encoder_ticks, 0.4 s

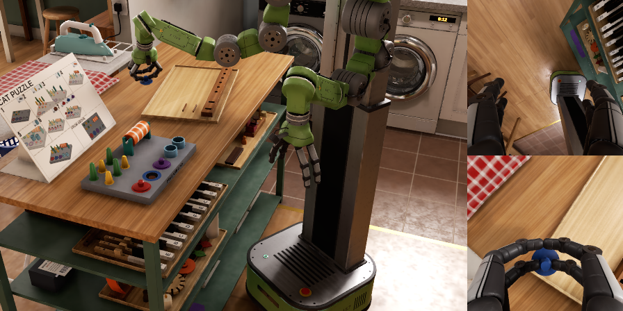R joints 40 4 51 58 114 131 -83, 421 -577 126, -8 -32 -94, -98 18 2, 0, tips 18 -9 130, 18 4 130, -18 16 130, -18 -16 130. L joints 18 -32 93 58 75 -165 147, 423 309 176, 0 0 -100, 0 -100 0, 126, tips 18 74 147, 18 -74 147, -18 -74 147, -18 74 147. Torso joints 782. Base. Camera 1307 1260 1016, -49 -69 -53, -82 58 1
2500,2098,2626,2713,3349,3540,1105,0,18,-9,130,18,4,130,-18,16,130,-18,-16,130,2254,1678,3105,2707,2900,174,3718,126,18,74,147,18,-74,147,-18,-74,147,-18,74,147,782,0,0,2048

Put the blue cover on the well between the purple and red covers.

2400,2159,2609,2674,3397,3501,1036,0,18,-7,129,18,2,128,-18,13,129,-18,-13,129,2255,1677,3106,2707,2900,174,3718,126,18,74,147,18,-74,147,-18,-74,147,-18,74,147,782,0,0,2048
